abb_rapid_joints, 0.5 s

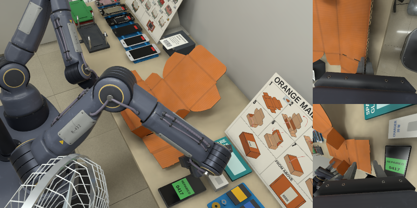R joints -10 47 -62 81 51 89 -54, 487 -313 102, 0 58 -81, 0 -81 -58, 50. L joints 6 42 46 135 -106 55 31, 389 45 47, 53 -10 -84, -85 -7 -53, 3. Torso joints 451. Base. Camera 149 -735 977, 31 57 -76, 90 -44 3
T_ROB_R: MoveAbsJ [-10.4,46.5,-61.8,80.8,50.5,89.1,-54.2], vmax, fine, tool0;
T_ROB_R: g_MoveTo 49.6;
T_ROB_L: MoveAbsJ [6.5,41.8,46.4,135.1,-106.1,55.0,31.4], vmax, fine, tool0;
T_ROB_L: g_MoveTo 2.7;
Set_torso [450.6];
Set_base [0.0,0.0,0.0];

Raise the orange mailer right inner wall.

T_ROB_R: MoveAbsJ [-9.9,48.4,-59.8,82.4,51.8,86.7,-55.6], vmax, fine, tool0;
T_ROB_L: MoveAbsJ [7.0,41.6,46.5,135.2,-106.5,54.3,31.6], vmax, fine, tool0;
T_ROB_L: g_MoveTo 0.0;
Set_base [0.0,0.2,0.0];
